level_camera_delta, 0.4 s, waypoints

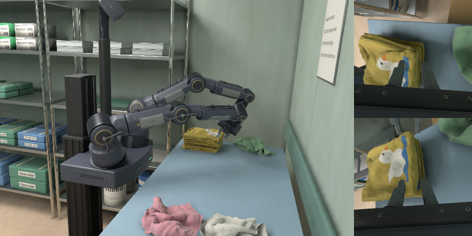R 264 458 1534, -20 70 69, 84 48 -25, 30. L 301 456 1661, -46 88 13, 84 47 -26, 31. Base. Camera 1409, 1 24 97, 100 -3 0

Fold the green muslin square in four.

R498457482490504492500 L499456496489525485505
